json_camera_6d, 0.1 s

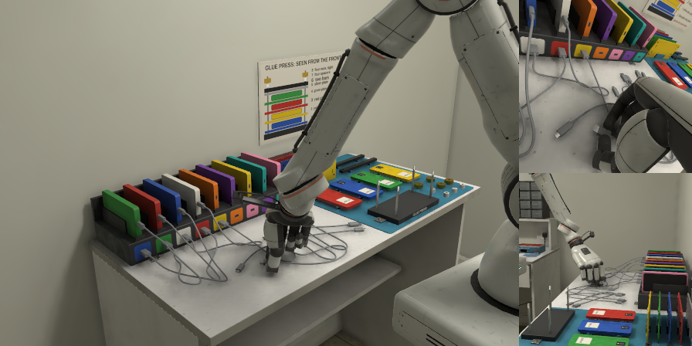R 26 211 1117, -14 94 33, 4 -32 95, 1, tips 25 50 154, 26 82 156, 9 62 99, -14 57 89, -30 56 80. Base. Camera 572, -2 -94 -34
{"arm": {"position": [0.026, 0.211, 1.117], "rotation": [-0.990, -0.144, -0.006, 0.042, -0.324, 0.945], "gripper": 0.001, "thumb": [0.025, 0.050, 0.154], "index": [0.026, 0.082, 0.156], "middle": [0.009, 0.062, 0.099], "ring": [-0.014, 0.057, 0.089], "little": [-0.030, 0.056, 0.080]}, "base": [0.000, 0.000, 0.000]}

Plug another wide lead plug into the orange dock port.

{"arm": {"position": [0.027, 0.212, 1.117], "rotation": [-0.990, -0.142, -0.005, 0.041, -0.321, 0.946], "gripper": 0.000, "thumb": [0.026, 0.056, 0.151], "index": [0.027, 0.076, 0.153], "middle": [0.009, 0.062, 0.095], "ring": [-0.014, 0.058, 0.085], "little": [-0.029, 0.057, 0.077]}, "base": [0.000, 0.000, 0.000]}
